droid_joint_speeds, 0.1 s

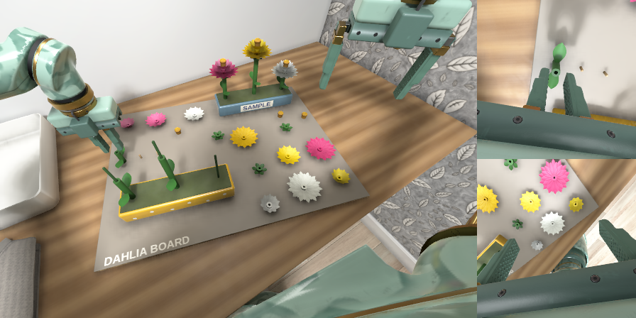R joints 149 75 -105 125 -115 135 -140, 379 -337 1032, -1 0 -100, -61 -79 1, 110. L joints 111 23 -104 77 -111 97 -166, 603 127 854, 0 0 -100, -17 -99 0, 21. Torso joints 203. Base. Head -24 54. Camera 195 -30 1225, 54 -24 -81, -41 -91 0

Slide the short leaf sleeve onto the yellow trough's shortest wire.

[0.00, 0.01, 0.00, 0.00, -0.01, 0.00, -0.01, 0.00, -0.13, -0.02, -0.02, -0.03, -0.04, -0.13, 0.06, 0.84, 0.000, 0.000, 0.000, 0.00, 0.00, 0.00]
